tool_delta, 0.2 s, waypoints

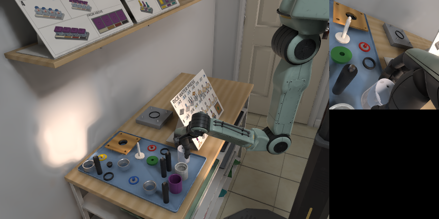R 39 795 892, 0 100 0, -37 0 93, 50, tips 20 19 149, 31 87 150, 8 89 150, -13 49 73. Base. Camera 877, -3 53 85, 100 6 0

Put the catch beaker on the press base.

R501502498500500500485t501513498i499494499m500493498r500501498 B500500500
